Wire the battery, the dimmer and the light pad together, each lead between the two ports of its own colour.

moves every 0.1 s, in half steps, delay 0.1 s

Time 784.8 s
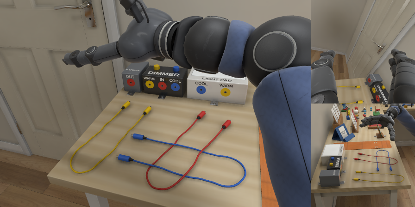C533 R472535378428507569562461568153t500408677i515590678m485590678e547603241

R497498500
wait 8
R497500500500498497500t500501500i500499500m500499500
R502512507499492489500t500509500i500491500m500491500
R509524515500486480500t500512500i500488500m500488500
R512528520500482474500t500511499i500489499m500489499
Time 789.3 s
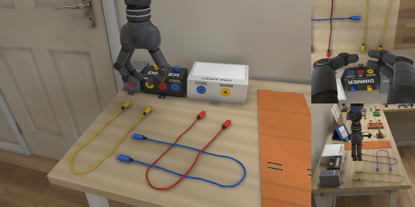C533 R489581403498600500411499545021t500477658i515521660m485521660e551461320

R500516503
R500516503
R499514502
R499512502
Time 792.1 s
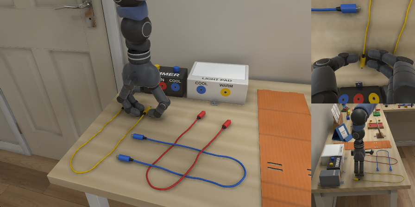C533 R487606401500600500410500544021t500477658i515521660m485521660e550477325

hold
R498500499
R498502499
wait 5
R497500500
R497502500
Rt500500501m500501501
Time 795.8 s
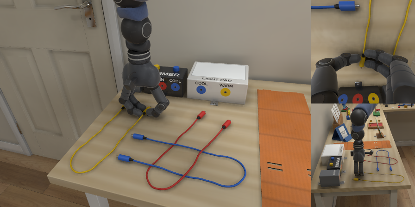C533 R487607402500600500410500544007t500484658i515512660m485514660e549477325

R499482502
R497466508500496500500i500487493
R496452512500488503500t500515491m500486493
R493454522498480506500e490474503
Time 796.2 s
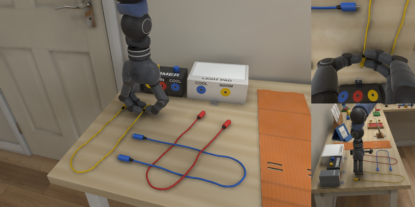C533 R487603403499600500410499543004t500486658i515511659m485513660e549475325

R492470537497476510500e480484512
R492488547498476509500
R493504548498484506500
R498508542500492503500
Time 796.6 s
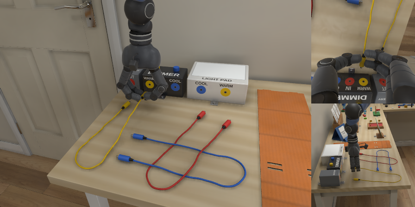C533 R486597410493600498404494527004t500486658i515511660m485513660e546471327

R501504531
R504498518
R501496508
hold
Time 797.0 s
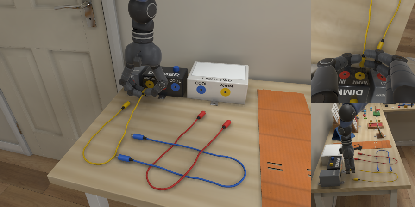C533 R486598417492600498403493524004t500486658i515511660m485513660e542473330

R497498500
R497498500
hold
hold
R499498507500498500500t500517489i500485492m500484491
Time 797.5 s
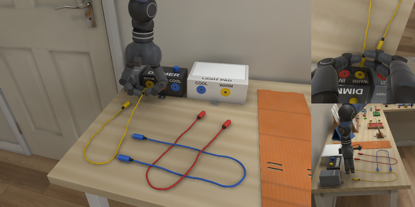C533 R486598418492600498403493524004t500486658i515511660m485513660e542473330

R503498515t500518489
R503498515501498498500i500485491
R503498512
R503496512
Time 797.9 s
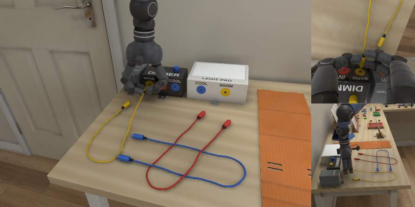C533 R487598421492600498403493523004t500486658i515511660m485513660e540473331

R503496512
R501498511
R501498511
R503498512t500514492i500488494m500487494
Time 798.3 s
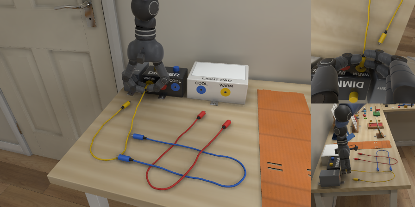C533 R488598423492600498403493523004t500486658i515511660m485513660e539474332

R505498516t500515491i500487493m500486493
R504498518t500516490i500486492m500484492
R504498521t500518488i500484490m500483490
R502500517
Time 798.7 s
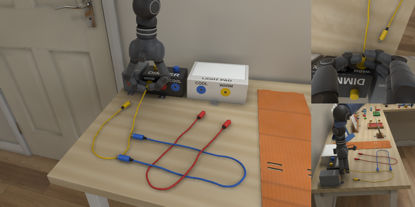C533 R489598425493600498403493523004t500486658i515511660m485513661e537474333

R504498518i500484491m500483490
hold
R504500518
hold
hold
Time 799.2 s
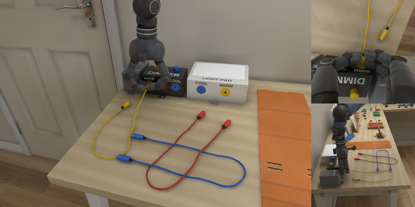C533 R489598426493600499403493523003t500486658i515511660m485513660e537475334

R500500510
R499500502
R496500499
R497500498
R496498499
